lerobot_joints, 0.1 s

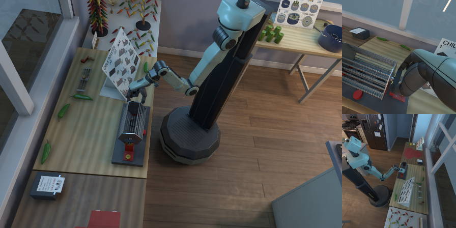R joints 23 14 127 0 -99 35, 587 -176 166, 29 25 -93, 64 -77 0, 33, tips 21 19 149, 20 88 150, 8 54 76, -14 51 67. Torso joints 600. Base. Camera 1215 464 1352, -50 -30 -81, -68 72 15
{"j1.pos": 23.3, "j2.pos": 13.9, "j3.pos": 127.3, "j4.pos": -0.1, "j5.pos": -99.1, "j6.pos": 34.6, "grip.pos": 28, "thumb_x.pos": 21.0, "thumb_y.pos": 19.1, "thumb_z.pos": 148.9, "index_x.pos": 19.8, "index_y.pos": 87.9, "index_z.pos": 149.9, "middle_x.pos": 8.4, "middle_y.pos": 53.6, "middle_z.pos": 75.7, "ring_x.pos": -13.7, "ring_y.pos": 51.5, "ring_z.pos": 67.0, "t1.pos": 600.3, "forward.pos": 0.0, "left.pos": 0.0, "turn_left.pos": 0.0}

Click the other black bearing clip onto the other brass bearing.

{"j1.pos": 23.2, "j2.pos": 13.1, "j3.pos": 126.5, "j4.pos": -0.2, "j5.pos": -97.6, "j6.pos": 34.6, "grip.pos": 15, "thumb_x.pos": 24.4, "thumb_y.pos": 60.5, "thumb_z.pos": 136.8, "index_x.pos": 26.3, "index_y.pos": 47.7, "index_z.pos": 135.8, "middle_x.pos": 8.4, "middle_y.pos": 53.2, "middle_z.pos": 75.9, "ring_x.pos": -13.6, "ring_y.pos": 51.5, "ring_z.pos": 66.9, "t1.pos": 600.2, "forward.pos": -0.1, "left.pos": 0.0, "turn_left.pos": 0.0}
